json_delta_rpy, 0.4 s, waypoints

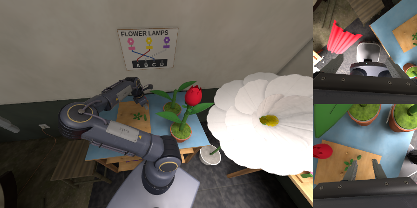R 357 -418 242, -13 -23 -96, -88 47 1, 39. L 432 110 537, 0 0 -100, 0 -100 0, 110. Base. Head -55 48. Camera 18 -64 804, 38 -55 -75, -82 -57 0

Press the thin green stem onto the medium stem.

{"right": {"position": {"x": 41.4, "y": 13.2, "z": -120.5}, "rotation": {"roll": -5.9, "pitch": 2.8, "yaw": 8.0}}, "left": {"position": {"x": -0.1, "y": 0.0, "z": 0.1}, "rotation": {"roll": 0.0, "pitch": -0.1, "yaw": 0.0}}, "base": {"forward": -0.1, "left": 0.0, "turn_left": 0.0}}
